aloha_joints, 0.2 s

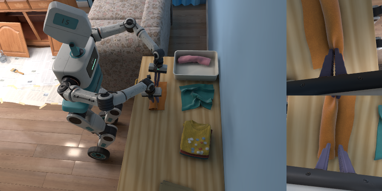R joints 105 23 -119 83 -68 56 -40, 544 -75 63, 9 23 -97, 100 0 9, 23. L joints 97 23 -115 71 -61 67 -50, 529 98 33, -11 -23 -97, -99 0 11, 5. Torso joints 305. Base. Camera 768 -1082 1493, -18 58 -79, 98 14 -11
[1.694, 0.394, -2.015, 1.242, -1.060, 1.168, -0.869, 0.04, 1.828, 0.406, -2.079, 1.443, -1.187, 0.977, -0.701, 0.18, 0.305, 0.000, 0.000, 0.000]

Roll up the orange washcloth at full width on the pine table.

[1.691, 0.392, -2.017, 1.239, -1.062, 1.167, -0.871, 0.04, 1.883, 0.432, -2.130, 1.578, -1.286, 0.888, -0.581, 0.33, 0.305, 0.000, 0.000, 0.000]
